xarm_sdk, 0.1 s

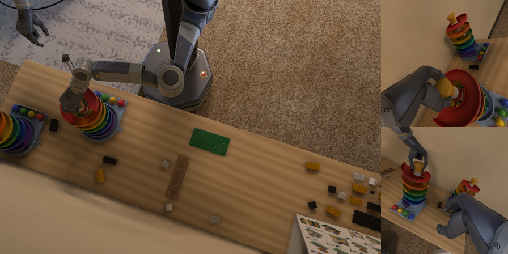R 430 -334 1091, 2 27 -96, 97 23 8, 23, tips 15 21 124, 15 73 125, 6 44 74, -10 40 66, -22 39 60. L 593 -72 1062, 0 1 -100, -93 37 0, 31, tips 16 -24 123, 24 -71 125, 6 -70 125, -9 -41 61, -21 -40 56. Base. Camera 674 507 2250, -19 -11 -98, -49 87 0
right.set_servo_cartesian([430.0, -334.5, 1090.7, 175.0, -14.9, 104.6])
right.set_gripper_position(200)
right.move_thumb(14.7, 20.7, 124.3)
right.move_index(15.0, 72.9, 125.5)
right.move_middle(6.2, 43.8, 74.2)
right.move_ring(-9.7, 40.3, 66.0)
right.move_little(-21.5, 38.7, 59.6)
left.set_servo_cartesian([593.1, -72.1, 1062.4, 179.8, 0.5, -111.9])
left.set_gripper_position(279)
left.move_thumb(15.9, -23.8, 123.4)
left.move_index(23.9, -70.8, 125.1)
left.move_middle(5.8, -69.9, 125.1)
left.move_ring(-9.5, -40.5, 61.4)
left.move_little(-20.7, -40.0, 55.5)
base.move(0.0, 0.0, 0.0)

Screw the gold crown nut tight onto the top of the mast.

right.set_servo_cartesian([430.0, -334.8, 1090.5, 175.0, -15.0, 104.6])
right.set_gripper_position(199)
right.move_thumb(14.8, 20.3, 124.4)
right.move_index(14.9, 72.7, 125.5)
right.move_middle(6.1, 44.0, 74.5)
right.move_ring(-9.7, 40.4, 65.6)
right.move_little(-21.3, 38.6, 59.5)
left.set_servo_cartesian([592.9, -72.8, 1062.6, 179.5, 0.0, -132.9])
left.set_gripper_position(146)
left.move_thumb(16.4, -42.4, 119.0)
left.move_index(22.6, -60.0, 123.0)
left.move_middle(5.8, -58.9, 121.1)
left.move_ring(-9.5, -40.5, 58.4)
left.move_little(-20.7, -40.0, 53.5)
base.move(-0.1, 0.2, 0.0)
